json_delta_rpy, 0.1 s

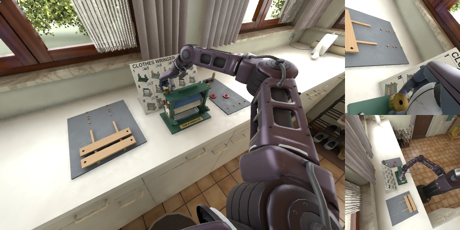R 576 -251 209, -1 0 -100, 74 67 -1, 14, tips 13 21 105, 13 58 105, 5 36 62, -8 34 56, -18 33 50. Base. Head -28 46. Camera 122 -41 560, 61 -32 -72, -47 -88 0

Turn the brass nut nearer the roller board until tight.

{"arm": {"position": {"x": 0.1, "y": 0.4, "z": 0.2}, "rotation": {"roll": 0.1, "pitch": 0.2, "yaw": -3.5}, "grip": 0.00, "thumb": {"thumb_x": 0.3, "thumb_y": 4.6, "thumb_z": -0.8}, "index": {"index_x": 0.5, "index_y": -2.5, "index_z": -0.8}}}
